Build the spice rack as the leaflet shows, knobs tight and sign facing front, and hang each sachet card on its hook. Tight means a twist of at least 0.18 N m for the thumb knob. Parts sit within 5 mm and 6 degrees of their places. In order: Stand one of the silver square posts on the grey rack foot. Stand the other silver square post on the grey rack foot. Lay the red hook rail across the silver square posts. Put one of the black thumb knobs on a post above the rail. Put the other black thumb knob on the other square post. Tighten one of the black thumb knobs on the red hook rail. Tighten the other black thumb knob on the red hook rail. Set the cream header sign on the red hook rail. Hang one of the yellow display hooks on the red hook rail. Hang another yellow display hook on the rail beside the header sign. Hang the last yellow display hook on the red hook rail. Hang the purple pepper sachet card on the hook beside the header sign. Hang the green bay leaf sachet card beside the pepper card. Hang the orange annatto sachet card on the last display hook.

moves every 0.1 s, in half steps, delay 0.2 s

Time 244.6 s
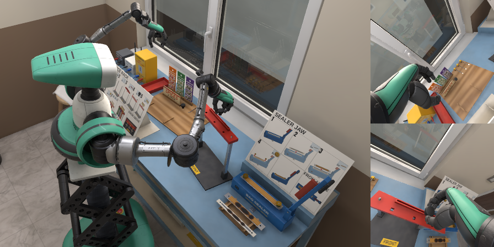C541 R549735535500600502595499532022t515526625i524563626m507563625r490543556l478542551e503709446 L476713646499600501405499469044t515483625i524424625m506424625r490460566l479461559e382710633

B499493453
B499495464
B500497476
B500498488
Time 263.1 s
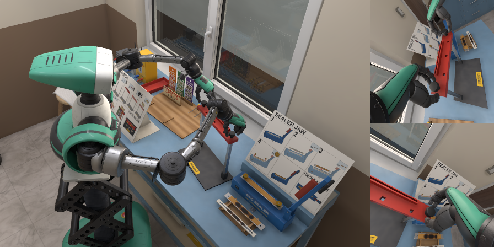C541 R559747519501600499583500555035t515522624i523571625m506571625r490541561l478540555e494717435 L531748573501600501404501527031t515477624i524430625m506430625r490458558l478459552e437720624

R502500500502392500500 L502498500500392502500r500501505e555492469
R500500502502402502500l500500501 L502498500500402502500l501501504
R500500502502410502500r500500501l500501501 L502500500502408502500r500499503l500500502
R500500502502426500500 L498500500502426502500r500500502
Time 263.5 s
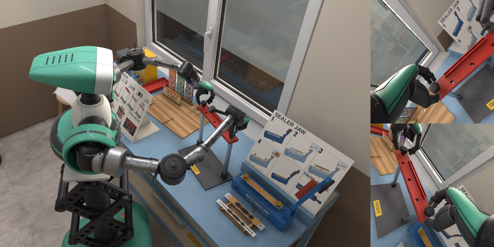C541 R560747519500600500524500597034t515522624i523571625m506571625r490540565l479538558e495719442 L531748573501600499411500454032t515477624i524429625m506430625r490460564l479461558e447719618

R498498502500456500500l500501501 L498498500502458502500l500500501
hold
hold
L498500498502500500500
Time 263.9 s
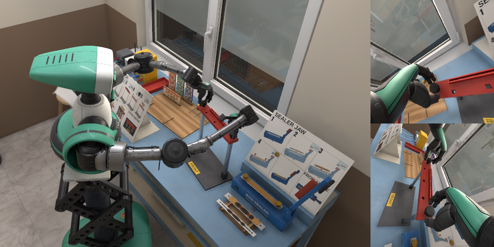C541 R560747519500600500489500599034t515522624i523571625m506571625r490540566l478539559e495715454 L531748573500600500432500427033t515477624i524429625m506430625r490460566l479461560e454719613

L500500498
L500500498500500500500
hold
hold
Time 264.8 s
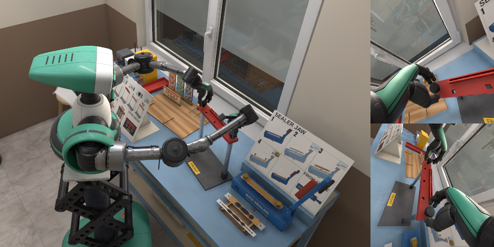C541 R560747519500600500490500599034t515522624i523571625m506571625r490540566l478539559e495715454 L531748572500600500432500427033t515477624i524429625m506430625r490460566l479461560e454719613

R500498500500512500500 L500500500500512500500m500505500
R500500498502514498500t500504500i500495500m500496500 L500500500500514500500t500496500i500505500m500505500
R500500498500520498500t500504500i500495500m500496500 L500498500500520500500t500496500i500505500m500505500
R502498500500552500500t500499500i500495500m500496500e497514436 L500498500500552500500t500501500m500499500
R500500500500588500500i500501500m500496500 L500500500498588500500t500499500i500501500m500501500
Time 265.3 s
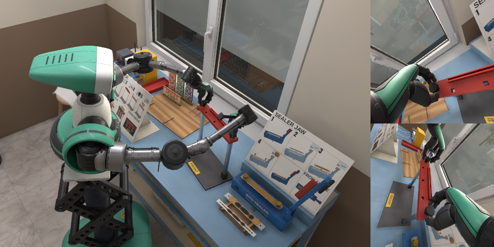C541 R560747519501600500497500600026t515525624i523567625m506567625r490540566l478539559e495717449 L531748573500600500426500433026t515474624i524433625m506433625r490460566l479461560e452719614

R498500498500608500500m500495500 L498500502498606500500t500493498i499502499m500503498r500499499l500500499e432496545
R496498500502610500500i500502500m500496500 L498498502498612498500t501485496i499504498m500507497r500500497l500500498
R498496502502612500500t501506499i500495499m500499499 L498496502498614498500t501481495i499507498m499509497l501500497
R500500502502616500500t502513497i499492498m500497498r500501498l501500498 L500496502498616498500r500500497
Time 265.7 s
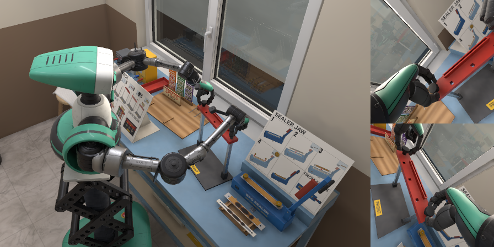C541 R560747519500600499555501584026t514524624i524567626m506562625r490540566l478539559e494718435 L531748572499600501401499486024t516474624i524435625m506434625r490460566l479461559e441719622

R500500504500618500500t502519495i499489497m500495497r500500497 L502496502498616498500r500500497l501499497
R500498504500618500500t503517496i499491498l501501497e509476570 L502496500496618498500t499485496i499508498r500500497
R500498502500618500500t504516496m500493497r500500497 L500494498496618498500r500500497l500500498
R500498502498618500500r500500497l501500498 L500494498496618498500t499484495i499507498r500500497l500500498
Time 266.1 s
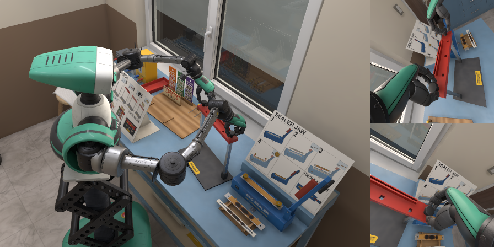C541 R560748519500600501598500519021t512527624i524564625m506561625r490540564l479539557e495714441 L531749573499600502421498561022t516472624i524435625m505435625r490460562l479461556e441721622

R498498502498612502500t506515496i498491497l500500498e491480619 L500494498498614498500e579494442
R496498502498606502500t506516496r500500497l500500498 L502496496498608498500r500499497l500499498
R496498500498582502500 L500496496498582500500
R496498502498544500500t506516496r500501497l500501498e483486561 L500496496498544500500
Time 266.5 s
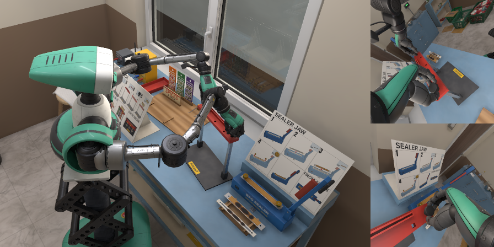C541 R560747519501600501582500443021t512527624i524564625m506561624r490540561l479540555e494711463 L531749573501600501489500599022t516473624i524436625m505435625r491460559l479460553e455721611

R498498502 Lt498483495i499506498m501507497r499499499l500499499
hold
R498498502500500502500t506516496r500501498l500501498
Lr500498499l500499499
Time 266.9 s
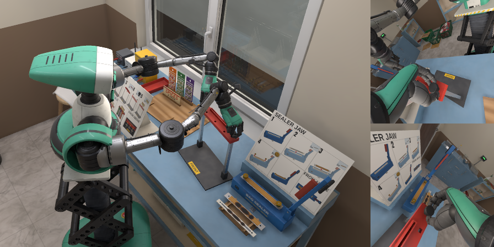C541 R560747519501600500563499423021t513527624i524564625m506561624r490541558l478541553e492709470 L531749573501600499517500599022t516473624i524436625m506435625r490459557l479459552e460720607

hold
R500500500500500500500i498490497r500501499
hold
hold
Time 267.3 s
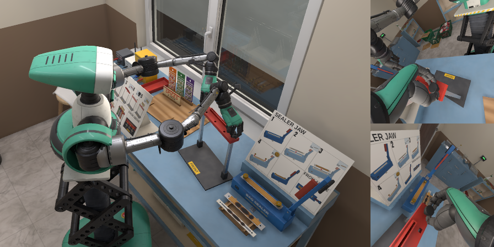C541 R560747519501600500563499423021t513527624i524565625m506561624r490542556l478542551e492709470 L531749573501600500517500599022t516473624i524436625m507435625r490457556l478458551e460720607

hold
R498498502500494502500t504510498i499494499m500496499 L500496498500494500500t499490498i499504499m500505498
R498498502500482504500t501502500i500499500m500499500 L500496498502482500500t500498500i500501500m500501500
R498498502500448504500t500499500i500501500m500501500 L500496500502448502500t500501500i500499500m500499500
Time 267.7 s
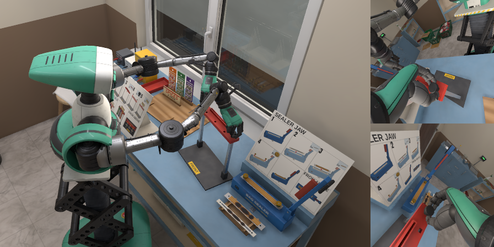C541 R560747519502600500564499423021t513527624i523565625m506561625r490542556l478542551e492709469 L531748573501600500516500599022t515473624i524436625m507435625r490457556l478458551e459720607

R500498502500412502500t499498500i500501500m500501500 L500498502500412502500t500501500i500498500m500498500
R498500502500388500500t500498500i500502500m500502500e514510377 L500500502500388500500t501501500i500497500m500497500
R496500500500382500500t500498500i500502500m500503500 L498500500500382500500t501502500i500497500m500497500
R496498498500382502500t500497499i500504499m500504499 L498500500500382500500t501503500i500497500m500497500
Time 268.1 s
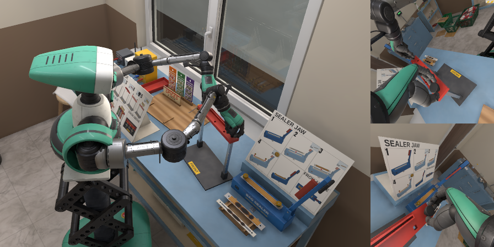C541 R560747519501600500594499466026t513524624i523567626m506563625r490542556l478542551e495711452 L532748573500600501463499593027t515475625i524434625m507433626r490457556l478458551e449722617

R500498498502384502500t500498500 L498502500498384500500e447482532
R502500498502386502500t500499500i500502500m500502499 L500502500500386500500t500501500m500498500r500502502l500501502
R502500498502386500500m500503500r500499502l500499501e494520466 L500500500500386500500i500499500r500501504l500501503
R502498498502386500500t501501500m500503501r500498506l501497503 L502500500500388498500i500499500r500501503l501503504
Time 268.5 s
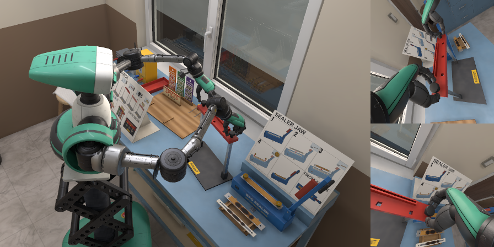C541 R559748519500600499589500545032t513522624i524570625m506567624r490542556l478542551e494715436 L531748573499600500407499538033t516478625i524431625m507430626r490457556l478458551e438719623

R502498498502388500500t502501500m500503501r500499505l501498505 L500500500500390500500r500501506l501502505
R500500500502396502500r500499503 L500502500502396500500l500500503
R500500502502406502500r500500502l500500502 L500500500502404502500r500500504l500500503
R500500502502412500500r500500502l500501503 L500500500502412502500r500500502
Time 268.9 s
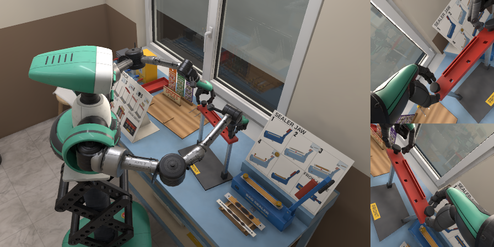C541 R559747519501600499533500594033t514523624i524571626m506570625r490541561l479539555e495718439 L531748573501600499407500464033t516478625i524430625m507429626r490459562l478461556e445719620

R498500502502438500500r500500502l500500503 L500500500502436502500r500500502l501501503
R496500502500470500500r500500502 L498500500l500500502
R498498500r500500502l500500502 Ll500500501
Rr500500502l500500501 Lr500501501
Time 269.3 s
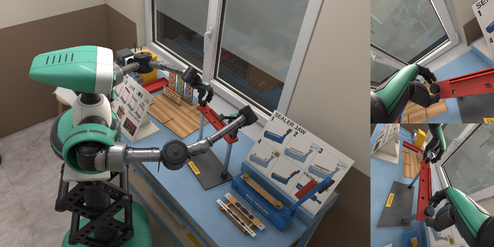C541 R560748519500600501490499599033t515523624i524571626m506571625r490540563l479539558e495715453 L532748573501600500431501427033t516478625i524430625m507429626r490459565l479461559e454719613

Rr500500502
hold
R500500500500502500500t500503500i500496500m500497500 Lt499495500i500503501m500505500
R500500500500508500500t500504500i500494500m500496500 L500500500500506500500t499494500i500504501m500506500
R500500498500512500500m500496500 L500500500500512500500i500505500m500506500
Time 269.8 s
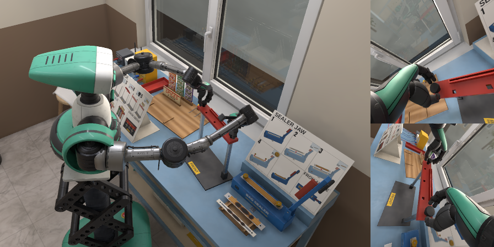C541 R560747519500600500490500599033t515523624i524571626m506571625r491540566l478539559e495714453 L531748573500600500431501427033t516478625i524430625m507429626r490460566l478461559e454719613

R500498498500514500500t500503500i500494499m500496500 L498500500500514500500t500494500i500507500m500506500
R500498498500526500500t500498500i500500499m500496500 L498500500500526500500t500497499i500503499m500502499
R500498500500560500500m500496500e497512428 L500500500498560500500t501490497i499505498m499504498r500499499l501500499e458494534
R500500500500592500500t501499500i500501500m500495500 L500500500498592500500t501483495i499507497m499506497r500500497l501500497
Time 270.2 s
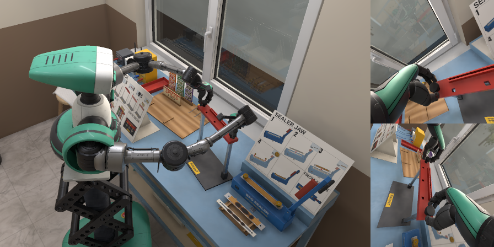C541 R560747519500600500498500600025t514525624i524566626m506566625r491540566l478539559e495716448 L531748573500600501426501433024t515474625i524434626m507435626r490460566l478461559e452719615

R498498500500608500500i500501500m500495500 L498498500500608498500t501481494i499509497m499507497
R496498502502610500500t501503500m500499500 L498498500500612498500m500507497r500500497
R498498502502612500500t501510498i499497499m500498498r500500498l501500499 L500496502498612498500t500483495i498510498r500500497l501500498
R500498502502612500500t502517496i499494498m500496497r500500497l501500497e503470512 L502496502496612498500r500500497l501499498
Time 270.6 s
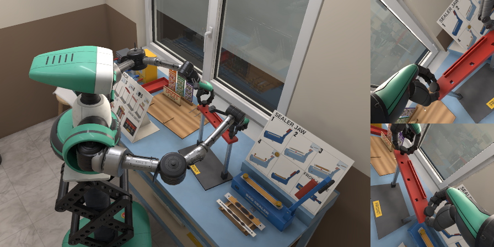C541 R560747519500600499558500582026t514523624i524567625m506561625r491540566l478539559e494716434 L531748572500600501401500490022t516472624i524434625m506436625r490460563l479461557e440719622

R502498502500614500500t502518495i499493498m499493496 L502496500496614498500r500500497l501499498
R500498502498616500500t503516496i499493498m499491496r500500497 L500496500498618498500r500500497l500500498
R500498502498618500500m499491497r499500497l500500498 L500496498498618498500e555506467
R500496502498618500500l500500498 L500496498498618498500r500499497l500500498
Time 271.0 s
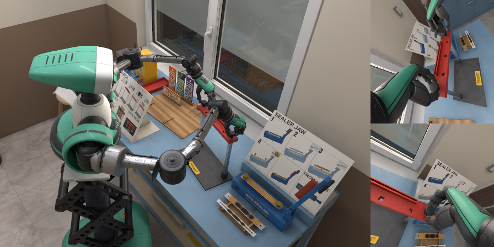C541 R560748519500600501599500517021t513527624i524566624m506562625r491540563l479539557e495711441 L531749573500600501422499563022t516472624i524435626m506436625r491460560l479460554e441721622

R498496502498614500500r500500497l500500498 L500496498498614498500
R498498502498608502500t504515496m500493497r500501497l500501498e478482629 L500496498498608500500
R496498500498578500500 L500496498500578500500t499483495i499510497r499499499l500499499
R496496500498538500500r500501498l500501498 L500494498500538500500
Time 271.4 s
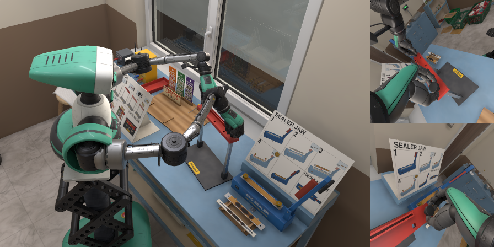C541 R560748519501600501581500441021t513527624i523565624m505561625r490540560l479540554e494709463 L531749573501600500492500600022t516472624i524434626m506436625r491459557l479460552e456721611

hold
R498498500 Lr500498499l500499499
Rt503514497i499494499m500494498r500501499l500501499 Lt500485496i499508498m500506498r500499499
R498498500500496500500t501506499i500497500m500497499 L498498500502496500500t500493498i499504499m500503499
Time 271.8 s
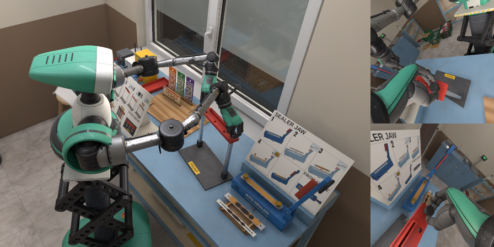C541 R560748519501600500563500423021t514527624i523565624m506561625r490541558l478541552e492708470 L531748573501600499517501599022t515472624i524435626m506436625r490459557l479459551e460720607

R498498500500490500500t500499500i500500499m500501500r500500501l500500501 L498498500502490500500t500501500i500499500m500499500r500501501l500501501
R500498500500458500500i500501500r500499501l500499501 L500498500500458500500t500501500i500499500r500501501
R502498500500418500500t500498500i500502500m500502500e519500401 L500498500500416502500t500501500i500498500m500498500
R500498498500390500500t500498500i500502500m500502500 L498498502500388502500t500501500i500498500m500498500e415506570
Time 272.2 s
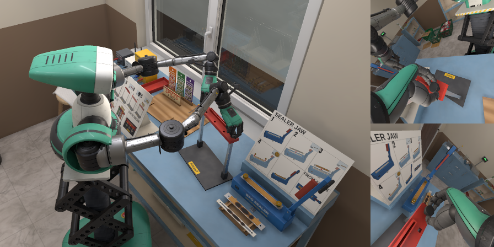C541 R559748519501600500568500426024t514526624i524566625m506562625r490541557l478541552e493708465 L531748573501600500512500599025t515474624i524434626m506435625r490458556l478459551e457720609

R498498498500382500500t500498500i500503500m500503500 L496500500500380500500t500504500i500496500m500496500
R498498498500382500500i500501500 L498500500500382500500
R498500498500384500500i500499500e494518416 L498502498500384500500t500502500i500497500m500497500r500500501l501500501
R500500498502386500500 L500500498500386500500r500501504
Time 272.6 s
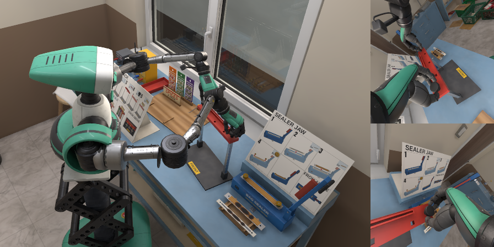C541 R559747519500600500600500492029t514523624i523569625m505565625r490541558l478541553e495710442 L531748573500600501440499580030t515476624i524430626m506432625r490459557l478459552e442721621

R502500500502390502500i500499500 L500500500500390498500l501501505
R502500498502392502500i500501500m500504500r500500502l501499502 L502502500500390498500i500500499r500501507
R502500500502392500500 L502502500500390500500r500500505l500501503
R502502500502394500500i500502500m501504500l501498503 L500500500502394500500i500501500r500500504l500500502e555492469
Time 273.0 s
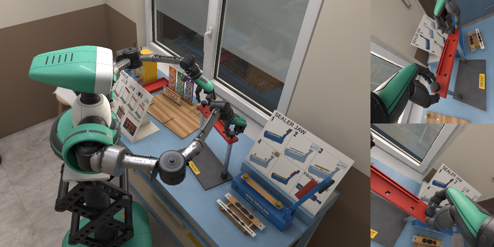C541 R559747519500600499576501565029t514523624i524568625m505566625r490541558l478541553e494714434 L531748573500600500401500515033t515477624i524428626m506430625r490460561l479460555e439719623

R502502500502402500500t501500500r500500504l501498503 L500500500502402500500l500500502
R502500500502410500500i500502500 L500500500502410502500r500500501
R498498502502428500500r499500504l500500502 L498500500502428502500l500500502
R496498502500460500500 L498498500502460502500
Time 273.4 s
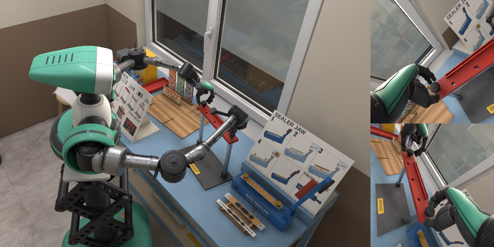C541 R560747519501600500515500599032t514523624i524570625m506570625r491540562l479538556e495716445 L531748573501600499416500446033t515477624i524429626m506430625r490460565l479461558e450718616

Rr500500502l500500501
Rr500500502l500500501
L498500498
Rl500501501
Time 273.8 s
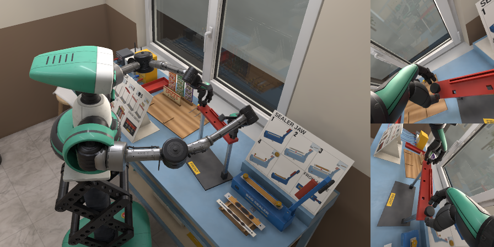C541 R559747519500600500489500599033t515523624i524571625m506570625r490540565l479538558e495714452 L531748573501600500432500427033t515477624i524429626m506430625r490460566l478461559e454718613

Ri500501500 Li500502500m500501500
R500500500500504500500t500504500i500497500m500495500 L500500500500504500500t500495500i500507500m500505500
R500500500500510500500 L500500500500510500500
R500500500500514500500t500504500 L500498500500514500500t500495500i500507500m500505500
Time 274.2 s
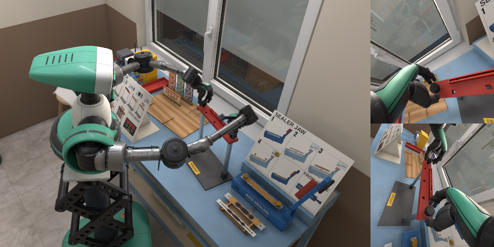C541 R559747519500600500490500599033t515523624i524571625m506570625r490540566l478539559e495714452 L531748573500600500432500427032t515477624i524430626m506430625r490460566l478461559e454718613

R500498498500514500500t500504500i500497500m500495500 L500498500500514500500t501500500i499502499m500505500
R500500498500538500500t500499500i500497501m499500500e500508450 L500500500500538500500m500505500
R502500498500574500500 L500500500500576500500m500505500
R498500500500600500500t500502499i500501500m500499499 L498498500500600500500t500491498i500506499m500501499e434496545
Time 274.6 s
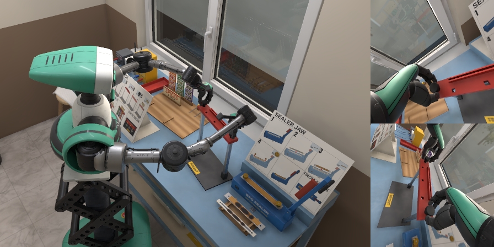C541 R560747519500600500500500600025t515526624i524567625m506565626r490541566l478539559e495715446 L531748573500600500425500434025t515476625i524435626m506436626r490460566l478461559e451718615

R496498502502606500500t501510498i500499499m500495499r500500499 L496498500498608498500t499484496i499509498m500502498r500500497l500500498
R498498502502608500500t502516496i499496498m500492497r500500497l501500497 L498498500498610498500t500479494i499512497m500504497l501500497
R500498502502612500500t503518495i499493498m500491497e500484498 L500498502498612498500t501481495
R500498502500616500500t503516496r500500497 L502498500498616498500r500500497l501499498
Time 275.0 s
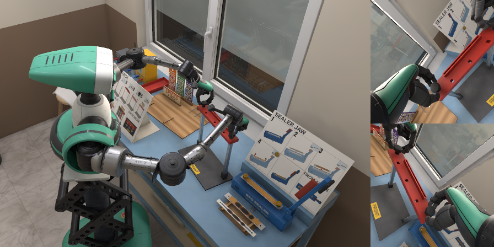C541 R559748519500600500563500578024t514527624i524567625m506565625r490541566l478539559e494715433 L531748573499600501400499496022t515474624i524436626m506438625r490460564l478461558e439718623

R500498502500618500500r500500497l501501498 L500496500498618498500l501500498
R500498502500618500500l501501498 L500496500498618498500r500500497l500500498
R500498502498618500500r500500497l500501498e505476602 L500496500498618498500
R500498500498616502500r500500497l500500498 L502496498498616500500r500500497l500500498
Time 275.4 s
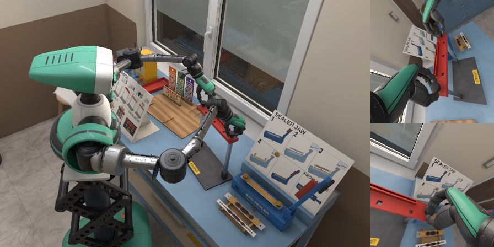C541 R559748519500600501600500509022t514528624i524566625m506564625r490540562l479539556e495712442 L531749573500600501428499569021t514473624i525435626m506438624r490460561l479460555e442721621

R498498500498614502500 L500496498498612500500e585488436
R498498500498600502500r500501497l500501498e476482621 L500496498498600500500
R496498500498562500500 L500496500500562500500i497513496r499499498l500499498
R496498498498526500500 L498496500500524500500
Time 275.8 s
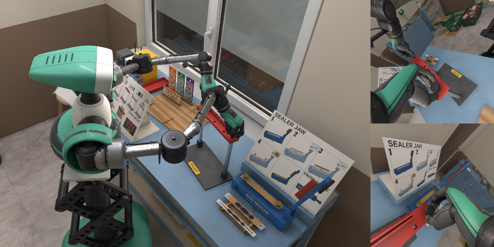C541 R560748519500600501576501435022t514528624i524566625m506564625r490540559l479540553e493708465 L531749573500600500499500600021t514473624i525435626m506438624r491460558l479460553e457720610

Lt502485496i498512496
Rt503514497i499495499m499493498r500501499l500501499 Lt503483495i498513496r500498499l500499499
Rt503511497i499496499m500494498
Ri499497499m500495498 Lt503484495
